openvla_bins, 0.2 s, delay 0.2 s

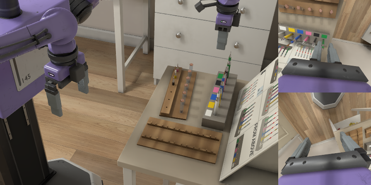R -174 17 969, 1 78 63, 52 -54 66, 94. L 280 -166 1294, 1 78 63, 32 -60 73, 22. Base. Camera 856, -1 -78 -63

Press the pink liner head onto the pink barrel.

128 128 128 128 128 128 255 106 138 146 127 125 126 60 128 128 128
